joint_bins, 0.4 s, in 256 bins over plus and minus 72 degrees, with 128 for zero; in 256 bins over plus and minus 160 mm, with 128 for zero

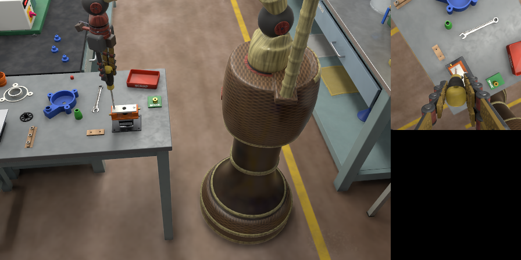R joints -18 19 24 83 -1 52 -145, 627 196 1125, 3 0 -100, -28 -96 0, 31. Torso joints 338. Base. Camera 232 1213 1974, 5 -67 -74, -100 -9 2

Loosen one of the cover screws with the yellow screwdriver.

128 126 127 128 128 131 200 1 128 128 128 128
